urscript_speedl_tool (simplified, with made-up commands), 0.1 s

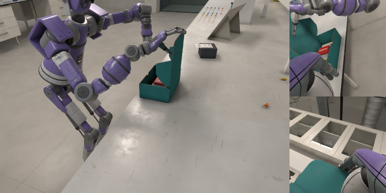R 151 317 940, 94 34 9, 33 -94 3, 96, tips 15 -12 123, 21 105 124, 4 107 126, -12 107 121. L -5 438 1254, 0 100 5, -13 -5 99, 84, tips 15 3 125, 21 -96 127, 4 -97 126, -13 -97 122. Base. Camera 1479, -1 55 83, 100 2 0

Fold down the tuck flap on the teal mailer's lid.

right: speedl(in_tool([0.001, -0.037, 0.017, -0.20, -0.01, -0.02]), a=5)
right: rq_move(0)
right: set_thumb([0.000, 0.000, 0.000])
right: set_index([0.000, 0.000, 0.000])
right: set_middle([0.000, 0.000, 0.000])
right: set_ring([0.000, 0.000, 0.000])
left: speedl(in_tool([-0.157, -0.115, -0.037, 0.42, 0.01, 0.00]), a=5)
left: rq_move(74)
left: set_thumb([0.001, -0.022, -0.004])
left: set_index([0.000, 0.013, -0.003])
left: set_middle([0.000, 0.029, -0.005])
left: set_ring([0.000, 0.027, 0.000])
set_base([0.000, 0.000, 0.00])
